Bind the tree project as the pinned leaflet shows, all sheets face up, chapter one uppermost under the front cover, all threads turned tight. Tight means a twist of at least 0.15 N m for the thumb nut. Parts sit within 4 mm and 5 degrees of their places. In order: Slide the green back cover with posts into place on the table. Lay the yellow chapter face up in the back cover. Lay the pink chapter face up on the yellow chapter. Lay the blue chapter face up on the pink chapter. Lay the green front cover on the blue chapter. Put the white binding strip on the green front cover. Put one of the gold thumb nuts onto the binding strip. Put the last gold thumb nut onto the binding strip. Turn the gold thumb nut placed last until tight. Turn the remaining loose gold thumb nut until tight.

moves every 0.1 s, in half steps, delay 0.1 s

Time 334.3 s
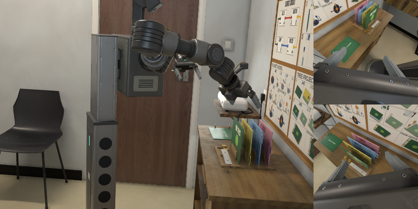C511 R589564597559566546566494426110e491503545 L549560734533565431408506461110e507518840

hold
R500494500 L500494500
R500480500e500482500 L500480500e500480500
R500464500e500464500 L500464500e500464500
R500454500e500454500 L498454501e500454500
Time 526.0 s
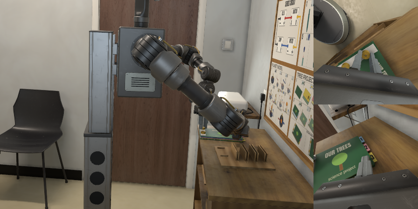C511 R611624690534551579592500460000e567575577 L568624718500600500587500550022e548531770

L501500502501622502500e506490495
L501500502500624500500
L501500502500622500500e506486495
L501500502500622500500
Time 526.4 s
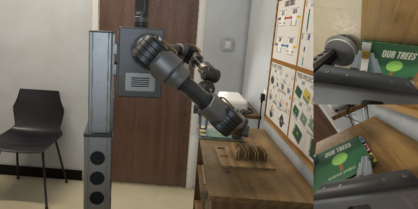C511 R611624690534551579592500460000e567575577 L568624718500600500594500467022e549529769

L501500502500624500500
L503500500500624500500e505488496
L503500500500624500500
L503500500500622500500
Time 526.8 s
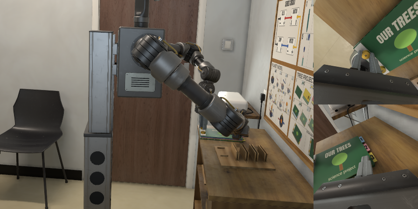C511 R611624690534552578592500460000e567575577 L568625719500600500537500407022e550527769

L503500500500622500500e505488496
L502500499500622500500
L502500499500624500500
L502500499500622500500e506486495
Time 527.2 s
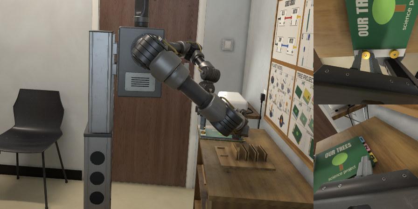C511 R611624690534551579592500460000e567575577 L568625719500600500454500411022e551524768

L502500499500622500500
L502500499500622500500
L502500499500622500500
L503500500500624500500e507486492
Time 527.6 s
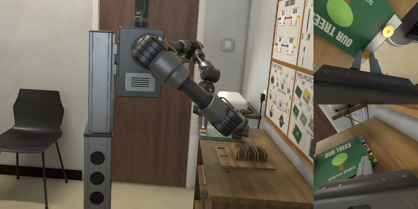C511 R611624690534551579592500460000e567575577 L568625719500600500403500477022e552522767

L503500500500622500500
L502500499500624500500
L502500499500616500510
L503500500500576500500
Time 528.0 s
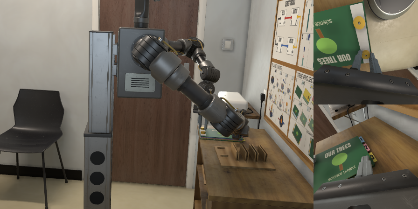C511 R611624690535551579592500460000e567576577 L568625719500600500418500558022e553520766

L503500500500532500500
hold
L501502502500492500500
R500514497 L501502502500456500500e500500500
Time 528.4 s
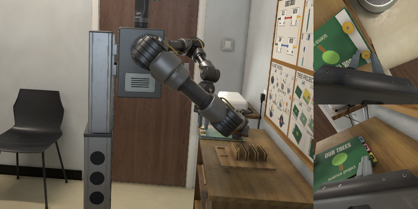C511 R611624690535551579592500460000e567576577 L568624718500600500434500575032e553519766

L501502502500414500500
L500500500500392500500
R499516498 L500502500500386500500
L500502500500386500500e497510502
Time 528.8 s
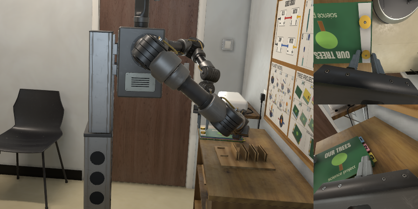C511 R611624690534552578592500460000e567575577 L568624718500600500404500526032e553520766

L501502502500384500500
L503500500500384500500
L503500500500386500500
L501502502500386500500e497508502
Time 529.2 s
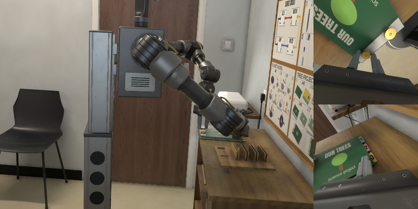C511 R611624690534551579592500460000e567575577 L568625719500600500414500449032e552523767

L500502500500386500500
L502500499500386500500
L502500499500386500500
L501502502500386500500e497506502
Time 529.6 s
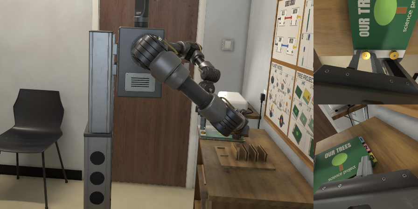C511 R611624690534551579592500460000e567575577 L568624718500600500477500403032e551525768

L501502502500386500500
L501502502500386500500
L503502500500386500500
L503500500500386500500e498504501
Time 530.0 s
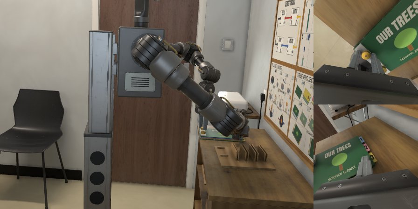C511 R611624690534551579592500460000e567575577 L568625719500600500553500415032e550527769

L503500500500386500500
L502500499500384500500
L500502500500392500482
L500502500500430500500
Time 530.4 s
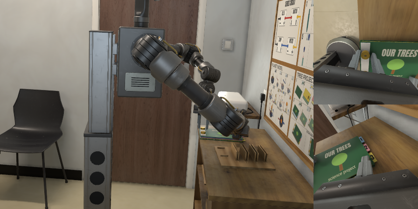C511 R611624690534551579592500460000e567575577 L568624718500600500598500479032e549528769

hold
hold
hold
L503500500500500500492
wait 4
L503500500500544500500
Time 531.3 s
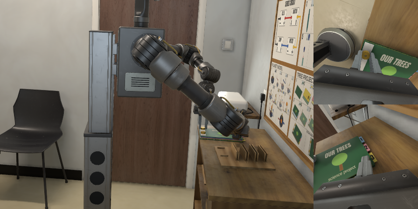C511 R611624690534551579592500460000e567575577 L568625719500600500600500500022e549529770

L503500500500588500500e506486495
L503500500500612500500
L503500500501616502500
L501500502501614502500
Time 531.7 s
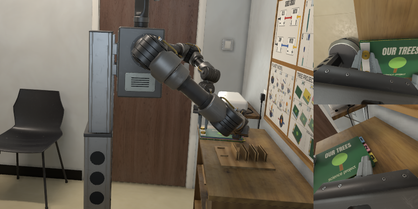C511 R611624690534551579592500460000e567575577 L568625719500600500589500454022e549528769

L501500502500616500500
L501500502500614500500e503490498
L500500500500614500500
L500500500500614500500
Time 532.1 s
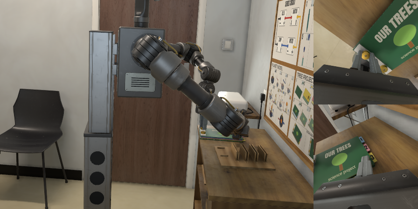C511 R611624690534551579592500460000e567575577 L568625718500600500529500404022e550526769

L501500502500614500500e505486496
L501500502500600500500
L501500502500580500500
L500500500500546500500
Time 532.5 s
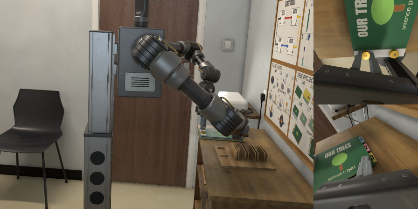C511 R611624690534551579592500460000e567575577 L568625718500600500455500411022e551524768

L501500502500518500500
hold
hold
L500500500500548500500
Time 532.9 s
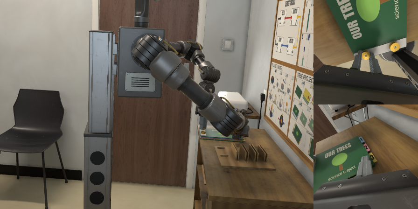C511 R611624690534551579592500460000e567575577 L568625719500600500438500421022e551524768

L500500500500590500500
L500500500500600500500e507486492
L500500500500580500500
L501500502500548500500
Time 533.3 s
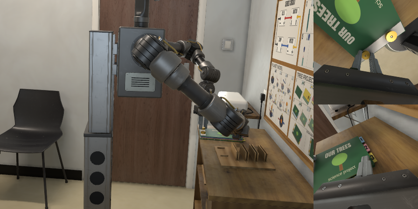C511 R611624690534551579592500460000e567575577 L568625718500600500410500457022e552523767

hold
hold
hold
L501500502500502500510
hold
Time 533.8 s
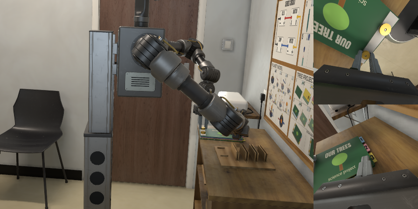C511 R611624690534551579592500460000e567575577 L568625719500600500403500477022e552522767

hold
hold
L502502499
L502502499
hold
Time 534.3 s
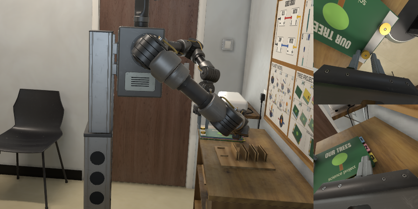C511 R611624690534551579592500460000e567575577 L568625719500600500403500477032e552522767

hold
L501500502500500500482
hold
hold
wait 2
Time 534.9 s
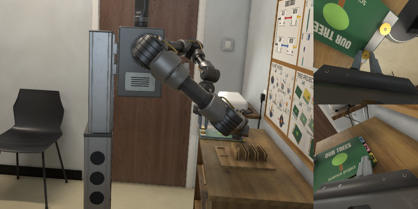C511 R611624690534551579592500460000e567575577 L568625719500600500403500477023e552522767

hold
L502502499501500502491
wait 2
L502502499500516500500
L502502499500534500500
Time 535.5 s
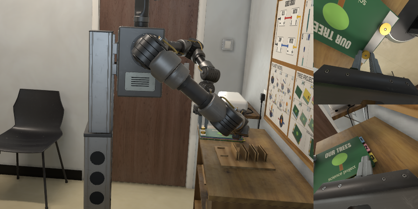C511 R611624690534551579592500460000e567575577 L568625719500600500403500477022e552522767

L502502499500554500500
L502502499500562500500
L502502499498546501500
R499516496
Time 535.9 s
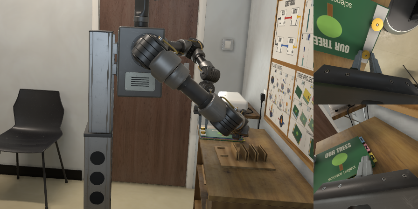C511 R611624690534551579592500460000e567575577 L568625719500600500400500508022e552521767

hold
L502502499500502500500
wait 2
L502502499500502500510
hold
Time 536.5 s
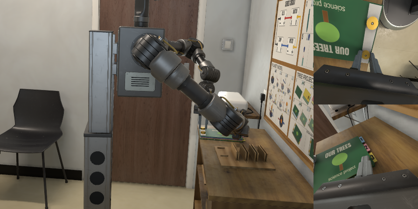C511 R611624690534551579592500460000e567575577 L568625719500600500401500516022e552521767

hold
hold
hold
hold
R499486496497500502510 L500472503500500500507
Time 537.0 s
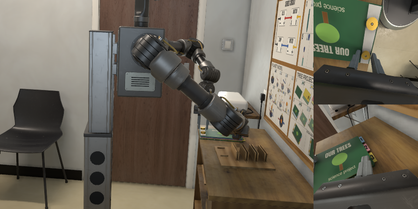C511 R611624690534551579592500460000e567575577 L568625718500600500401500517032e553521766

R497458490497500502522 L496444505500500500514
R491432474 L484426512
R480428455498500501531 L465426520500498500508e470446527
R473428443 L453428527
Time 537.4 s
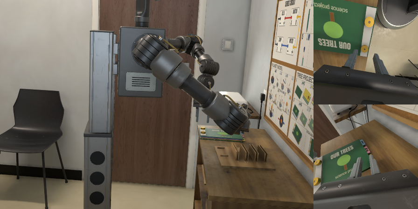C511 R610616687534553578592500460029e569572573 L566614720500600500401500517053e550515769

R475432442500500500520 L450432529501500502504
R480442448 L456442527
R482454459500498500504 L464454521
R487468472 L476470515
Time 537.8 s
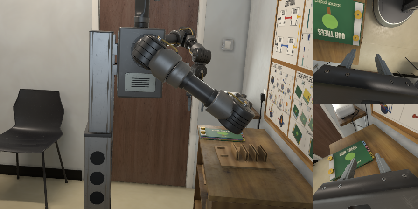C511 R605603676534553578591500460060e571568560 L556601726500600500401500517058e541505777

R494482485 L486482508
R498492494 L495492504
R500498497500500500500 L498498501500500500503
hold
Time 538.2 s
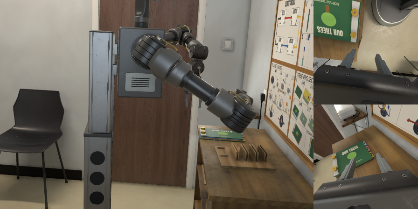C511 R604599673534553578592500460060e572565555 L554597727500600500401500517058e537502779

hold
L500500500
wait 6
L499498498
hold
hold
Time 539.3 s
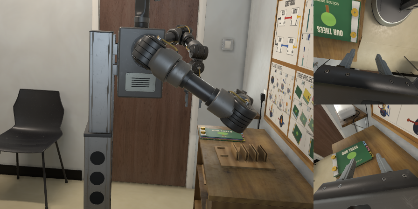C511 R604599673534553578592500460060e572565555 L554597727500600500401500517061e537503779

hold
hold
hold
hold
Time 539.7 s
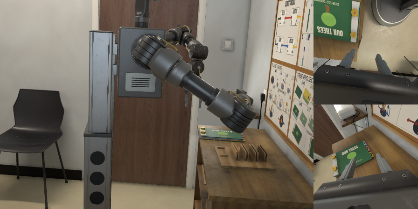C511 R604599673534553578592500460060e572565555 L554597727500600500401500517061e537502779

hold
hold
hold
hold
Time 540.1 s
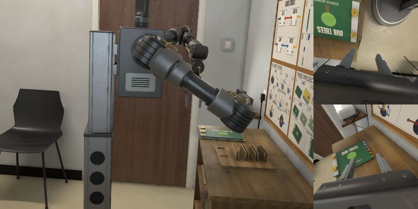C511 R604599673534553578592500460060e572565555 L554597727500600500401500517061e537502779

done
